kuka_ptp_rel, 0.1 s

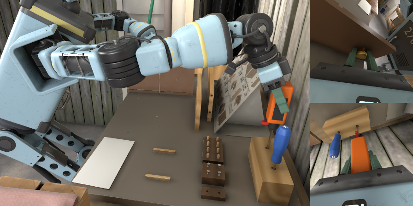R joints 139 58 -96 57 81 -76 26, 659 -596 240, 44 -21 -87, 45 89 1, 42. L joints 120 37 -105 100 151 -58 117, 412 28 97, -50 -72 -49, -86 33 39, 29. Torso joints 342. Base. Camera 213 -1104 551, 20 86 -46, 98 -22 0

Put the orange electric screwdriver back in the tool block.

R: PTP_REL {A1 -1.25, A2 0.61, A3 0.07, A4 1.00, A5 -0.28, A6 1.13, A7 0.69}
R: GRIP(32.0)
L: GRIP(0.0)
